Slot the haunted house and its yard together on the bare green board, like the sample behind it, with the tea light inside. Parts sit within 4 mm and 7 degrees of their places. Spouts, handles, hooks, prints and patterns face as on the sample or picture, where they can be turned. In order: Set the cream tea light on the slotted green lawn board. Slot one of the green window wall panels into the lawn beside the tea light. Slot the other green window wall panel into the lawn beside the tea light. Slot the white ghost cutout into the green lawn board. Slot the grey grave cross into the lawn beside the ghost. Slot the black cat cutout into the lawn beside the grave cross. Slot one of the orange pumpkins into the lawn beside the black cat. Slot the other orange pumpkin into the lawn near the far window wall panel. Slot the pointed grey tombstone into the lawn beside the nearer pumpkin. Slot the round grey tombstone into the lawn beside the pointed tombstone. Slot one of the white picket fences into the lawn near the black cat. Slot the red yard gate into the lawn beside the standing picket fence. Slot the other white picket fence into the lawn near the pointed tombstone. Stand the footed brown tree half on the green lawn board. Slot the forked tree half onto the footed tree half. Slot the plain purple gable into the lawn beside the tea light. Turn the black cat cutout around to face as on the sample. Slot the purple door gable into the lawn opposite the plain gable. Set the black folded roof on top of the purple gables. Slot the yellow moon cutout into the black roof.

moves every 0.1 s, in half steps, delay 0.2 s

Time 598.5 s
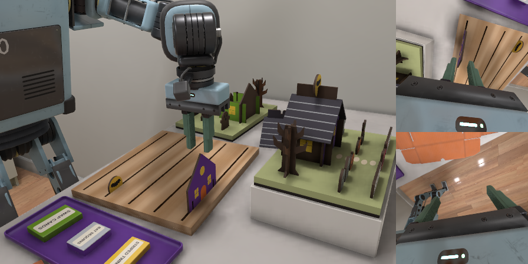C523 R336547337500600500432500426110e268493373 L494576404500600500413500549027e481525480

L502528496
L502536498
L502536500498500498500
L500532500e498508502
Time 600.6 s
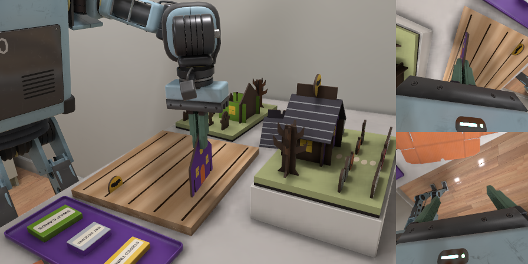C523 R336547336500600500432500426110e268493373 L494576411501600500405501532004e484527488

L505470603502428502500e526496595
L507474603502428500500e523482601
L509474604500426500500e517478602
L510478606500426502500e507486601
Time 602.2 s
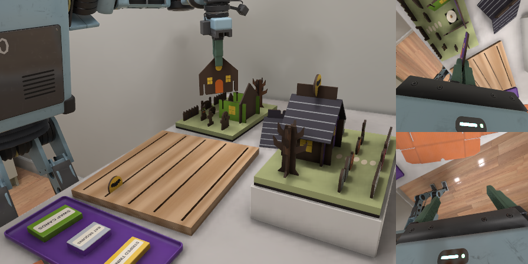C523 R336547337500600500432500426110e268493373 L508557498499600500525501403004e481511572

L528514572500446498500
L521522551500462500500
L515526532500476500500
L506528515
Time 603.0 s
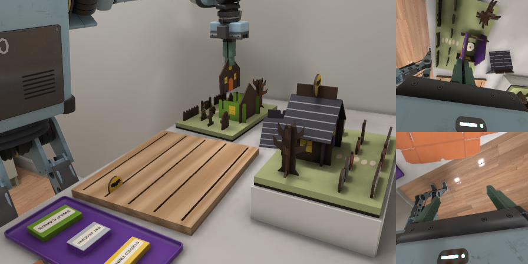C523 R336547337500600500432500426110e268493373 L518564524499600500580500440004e470502584

hold
L500500500
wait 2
L500510500
L500520500
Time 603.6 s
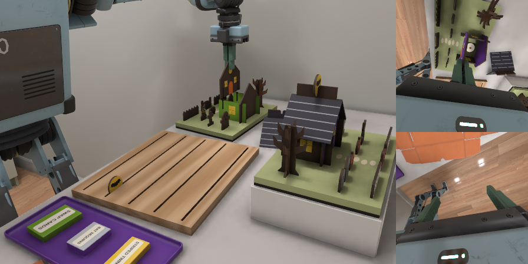C523 R336547337500600500432500426110e268493373 L519566524499600500580500440004e471502584

L500528498
L500534500502498500500
L500534500
L500534500500500500500
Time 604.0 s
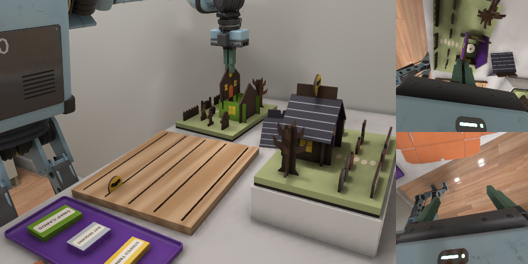C523 R336547337500600500432500426110e268493373 L519570524499600500580500440004e471503583

L500530500
L500524500
L500514500
L500508500
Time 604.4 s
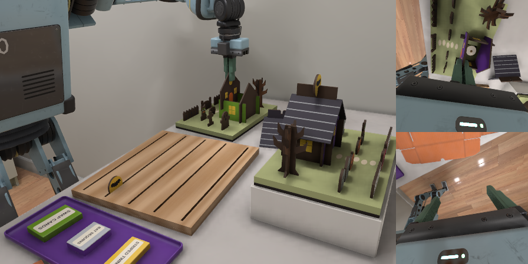C523 R336547337500600500432500426110e268493373 L519576524499600500580501441004e472504582

hold
hold
L500516500
L500526500
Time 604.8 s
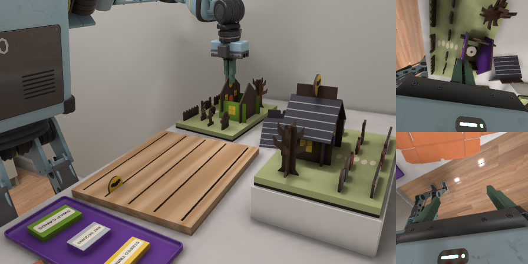C523 R336547337500600500432500426110e268493373 L519578524500600500580501441004e472505582

L500530500
L502526500
L500522500
L500522500
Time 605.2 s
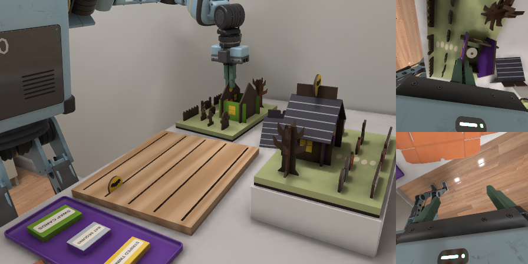C523 R336547337500600500432500426110e268493373 L519582524499600500580501441004e473506582

hold
hold
hold
L500506500500500500514
L500502500
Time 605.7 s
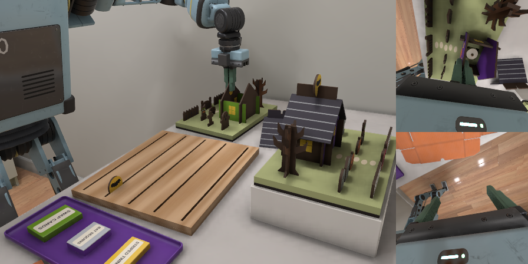C523 R336547337500600500432500426110e268493373 L519584524499600500580500441004e473506581

hold
hold
hold
hold
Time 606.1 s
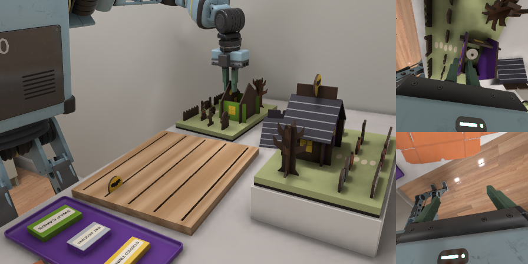C523 R336547337500600500432500426110e268493373 L519585524499600500580501441018e473506581

hold
L500476500
L502450498500502500512
L510428487500512500500
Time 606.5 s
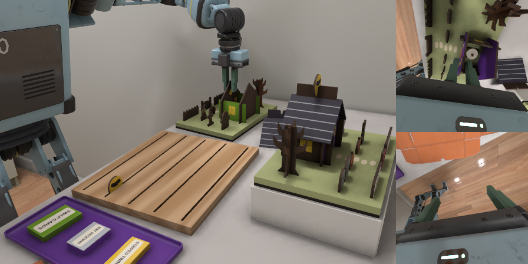C523 R336547337500600500432500426110e268493373 L519584524499600500580501441018e473506581

L521422472500524500500
L540440446500544500500
L559468424500564500500e554552430
L568492415500574500500e561552408
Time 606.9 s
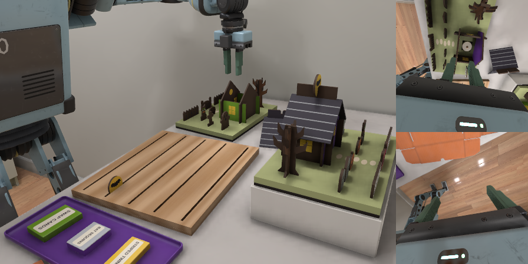C523 R336547337500600500432500426110e268493373 L522568520500600500571500430030e473506581

L568504413500576500500
L566516415500576500500
L566526417500574500500
L563538419500570498500
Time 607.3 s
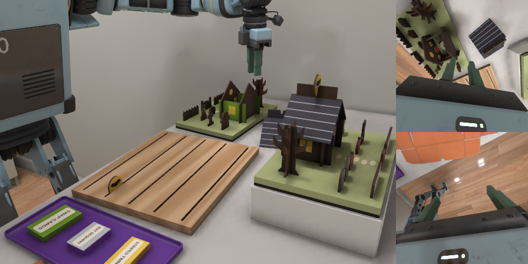C523 R336547337500600500432500426110e268493373 L537566501499600500524500403030e485516562

L557552426500564498500
L540560448500546498500
L523562472500526498500
L511552491500512498500
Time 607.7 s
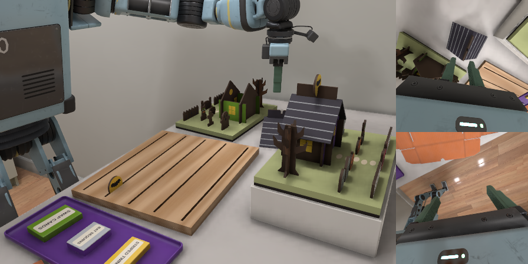C523 R336547337500600500432500426110e268493373 L549575484498600500474499404030e493523538

L504538498
L502520500
hold
hold
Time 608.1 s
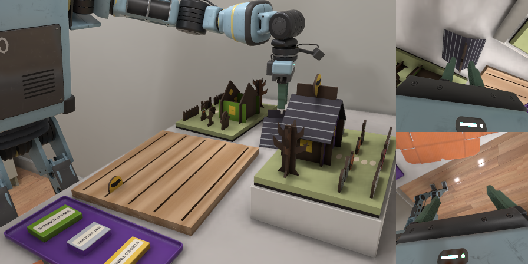C523 R336547337500600500432500426110e268493373 L552585481499600500466500406030e493526530

hold
hold
L500514500
L498528498500498498500
L498532498
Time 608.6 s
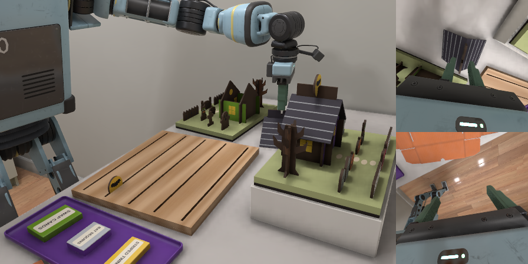C523 R336547337500600500432500426110e268493373 L552585481499600500466500406030e492527530

L500526498e500504500
L500516500
hold
L500498500
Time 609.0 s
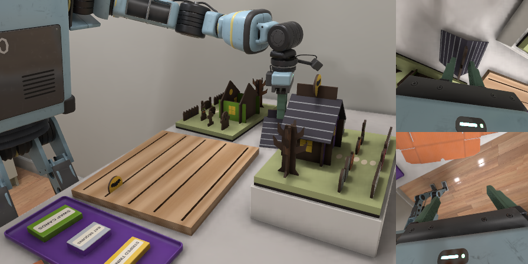C523 R336547337500600500432500426110e268493373 L551592481500600500467500406030e492529530

L500500500500500500470
hold
L500500500
hold
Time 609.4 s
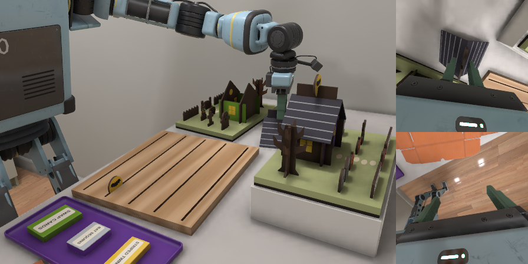C523 R336547337500600500432500426110e268493374 L552592481500600500467500406020e492529530

hold
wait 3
L500478500
L500452500
L500424498
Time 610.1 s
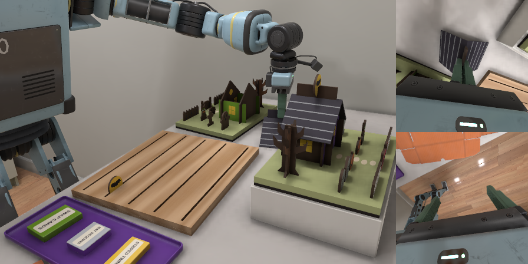C523 R336547337500600500432500426110e268493373 L552592481500600500467500406004e492529530

L500406500
L497394506500502500500
L492398515500504502500
L479420544500508502500
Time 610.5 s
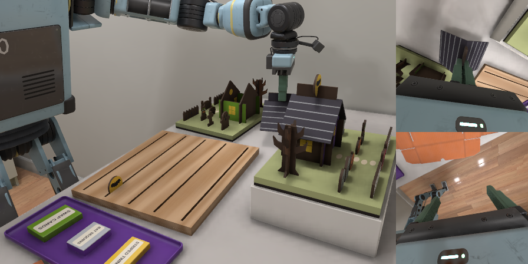C523 R336547337500600500432500426110e268493373 L552579481501600500467500406004e493523532

L466444573500514500500e486474587
L454466589500518500500
L445482593498520502500
L440498590500520502500
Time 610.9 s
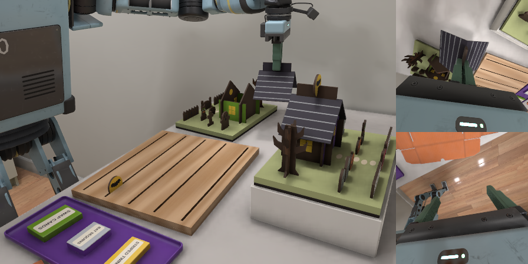C523 R336547336500600500432500426110e268493373 L547558490501600500461500408004e493516544

L436508583500520502500
L438522572500518502500
L445534556500514502500
L464540536500510502500
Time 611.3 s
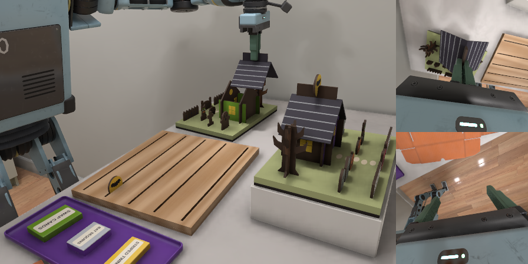C523 R336547337500600500432500426110e268493373 L534557510500600500447500415004e483512567

L482540520500506500500
L493536509
L498530502
L500522500
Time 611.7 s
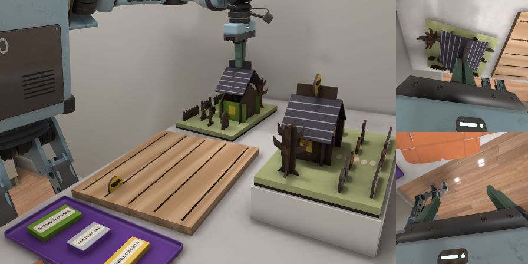C523 R336547337500600500432500426110e268493373 L526565519500600499441499420004e476507578

L502514500
hold
L500502500
hold
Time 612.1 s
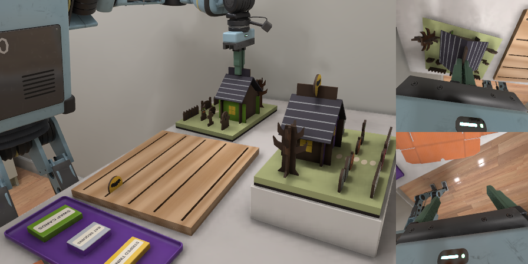C523 R336547337500600500432500426110e268493373 L526570519500600499440499420004e476508578

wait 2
L500508500502500500500
L500516498
L500520498
L500518500
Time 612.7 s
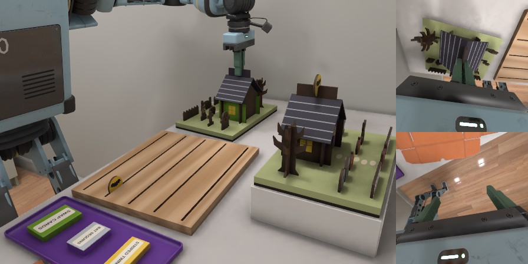C523 R336547337500600500432500426110e268493373 L526571519500600500440500420004e476508578

hold
hold
hold
L500504500500500502514
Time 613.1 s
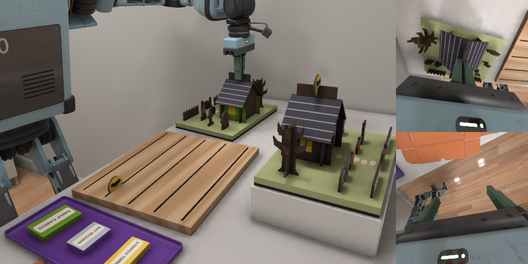C523 R336547337500600500432500426110e268493373 L526574519500600500440500420004e476509577

L500502500
hold
hold
hold
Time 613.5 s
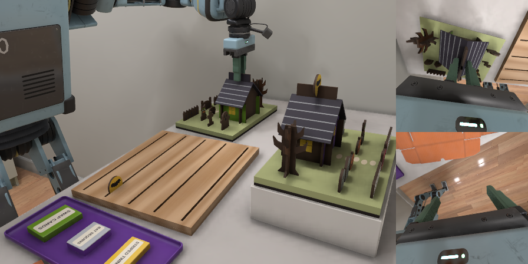C523 R336547337500600500432500426110e268493373 L526574519499600500440499420018e476509577

L500476500
L496454496500502500504
L479448473500512498500
L460452447500522500500
L446470428500528500500
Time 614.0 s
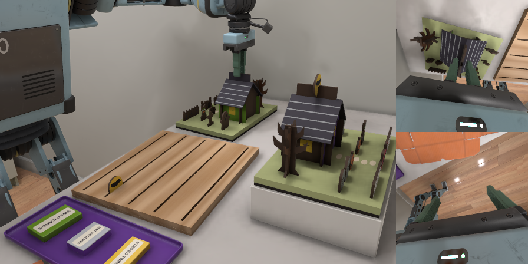C523 R336547337500600500432500426110e268493373 L525569519499600500440499420022e476508578

L437490416500532500500
L433502414500534500500e527522461
L433504414500534500500e530522451
L433508414500534502500e533526441
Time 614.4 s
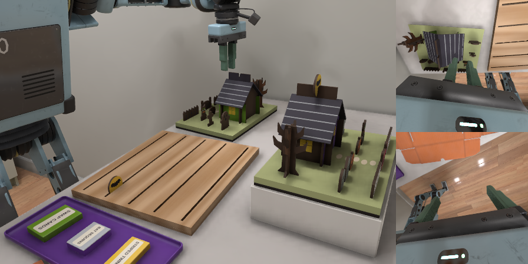C523 R336547337500600500432500426110e268493373 L514562504500600500425500434022e480511573

L433514414500534502500
L435514414500534500500
L435514414500534500500
L433518414500534500500
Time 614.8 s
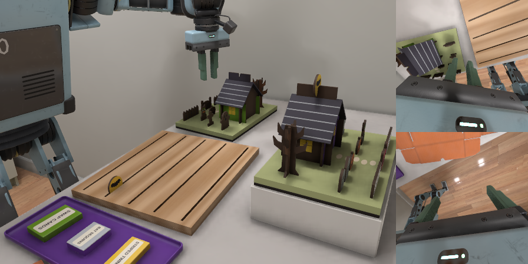C523 R336547337500600500432500426110e268493373 L499564485500600500410500456022e486517561

L433520414500536500500
L435520416500534502500
L435522416500534502500
L435524416500534500500e501522403
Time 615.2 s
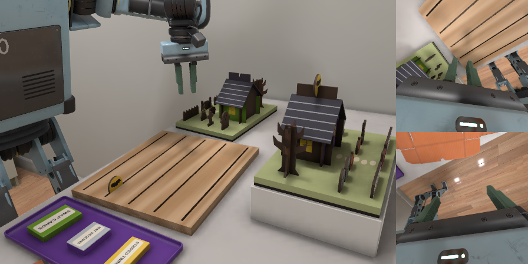C523 R336547337500600500432500426110e268493373 L485568466500600501402500481022e491525542

L435524416500534500500
L435526416498532500500
L435530418498532500500
L437530418500534500500
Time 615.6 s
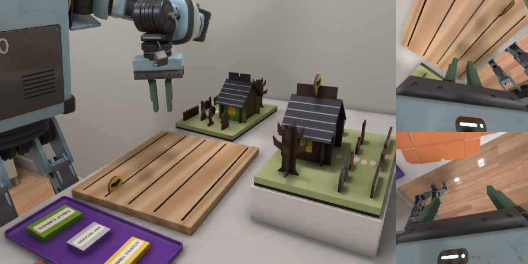C523 R336547337500600500432500426110e268493373 L470572448500600501400500507022e492531520

L437534418500534500500
L438540421498532500500
L442544427498528500500
L458550447500522500500
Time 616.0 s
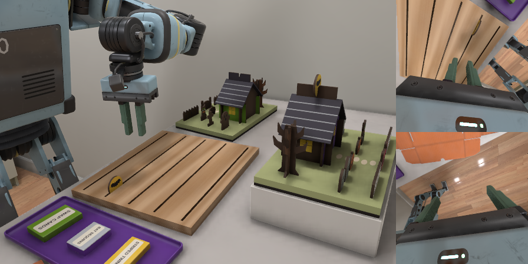C523 R336547337500600500432500426110e268493373 L456580430500600501405500532022e486536499

L474552467500514500500
L490544485498506500500
L498532496
L500518500
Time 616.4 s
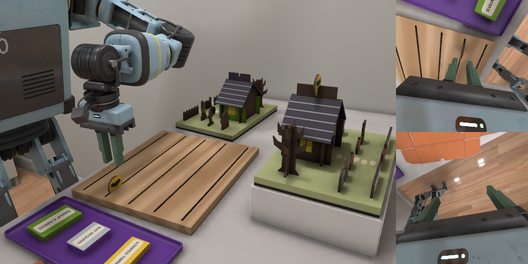C523 R336547337500600500432500426110e268493373 L446590418500600501412500548022e478540487

hold
hold
L500512498
L500526498500500502500e498504500
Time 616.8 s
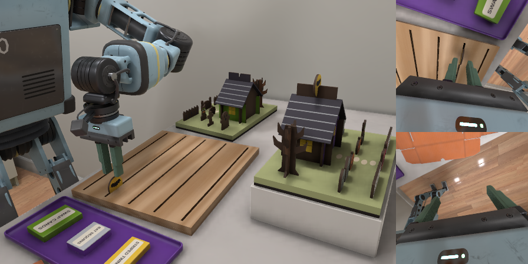C523 R336547337500600500432500426110e268493373 L446595417500600500413500549022e477542487

L500530498
L502524498
L500514500
hold
